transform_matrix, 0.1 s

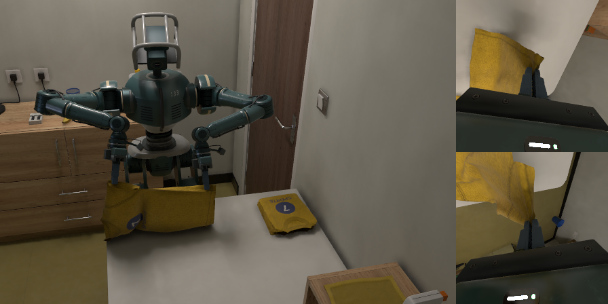R 509 -223 1098, 49 -19 -85, 86 22 45, 3. L 489 127 1009, 50 2 -87, 87 0 50, 3. Base. Camera 1967 -191 2077, -83 22 -51, 24 97 3
right matrix: -0.101 0.863 0.495 0.509 0.958 0.219 -0.187 -0.223 -0.270 0.455 -0.849 1.098; gripper: 0.003
left matrix: -0.008 0.867 0.499 0.489 1.000 -0.001 0.018 0.127 0.016 0.499 -0.867 1.009; gripper: 0.003
base: 0.000 0.000 0.000

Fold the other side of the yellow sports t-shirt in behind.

right matrix: -0.101 0.864 0.493 0.493 0.957 0.219 -0.189 -0.225 -0.271 0.453 -0.850 1.098; gripper: 0.000
left matrix: -0.009 0.867 0.498 0.473 1.000 0.000 0.019 0.125 0.016 0.498 -0.867 1.009; gripper: 0.000
base: 0.014 0.003 0.001
